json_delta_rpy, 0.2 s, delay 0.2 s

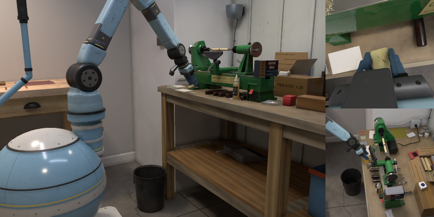R 830 63 919, 53 0 -85, 0 -100 0, 42. Camera -180 -1414 1131, 47 86 -20, 88 -48 -1

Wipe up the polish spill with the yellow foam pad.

{"arm": {"position": {"x": 0.6, "y": -1.2, "z": -11.5}}}
